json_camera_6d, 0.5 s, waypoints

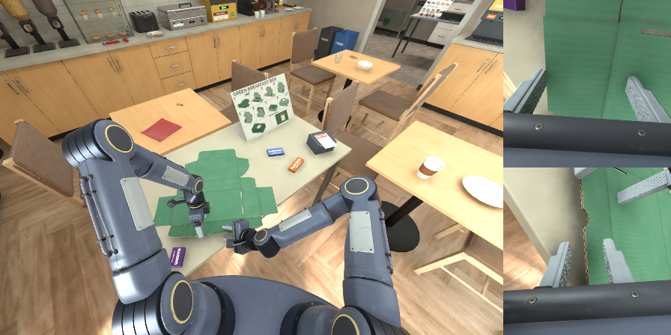R -101 263 767, -67 11 74, -9 -99 6, 36. L -207 239 796, 3 82 57, -12 -57 82, 90. Base. Camera 780, 0 -66 -75
{"right": {"position": [-0.101, 0.263, 0.767], "rotation": [-0.737, 0.025, -0.675, -0.090, -0.994, 0.061], "gripper": 0.036}, "left": {"position": [-0.207, 0.239, 0.796], "rotation": [-0.993, 0.090, -0.081, -0.118, -0.567, 0.815], "gripper": 0.090}, "base": [0.000, 0.000, 0.000]}

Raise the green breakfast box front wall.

{"right": {"position": [-0.103, 0.251, 0.777], "rotation": [-0.738, 0.025, -0.675, -0.091, -0.994, 0.062], "gripper": 0.036}, "left": {"position": [-0.206, 0.245, 0.803], "rotation": [-0.993, 0.093, -0.077, -0.115, -0.539, 0.834], "gripper": 0.088}, "base": [0.000, 0.000, 0.000]}
